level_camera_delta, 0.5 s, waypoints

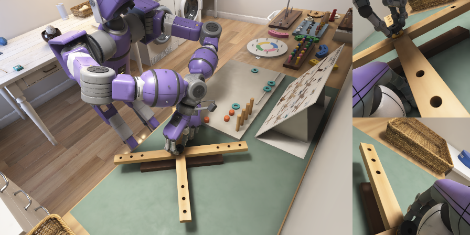R -53 627 489, 0 100 -1, -72 -1 -70, 25, tips 14 27 124, 24 67 125, 6 67 125, -10 43 56. L -24 717 631, -17 98 -1, -5 0 100, 20, tips 15 -29 124, 23 -64 125, 6 -65 125, -10 -40 66. Base. Camera 736, -7 70 71, 99 10 0

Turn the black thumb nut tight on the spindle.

R501501499499551500485t505533486i497483495m499484494r500500500 L500500500500500500499t500500500i500500500m500501500r500500500 B500500500
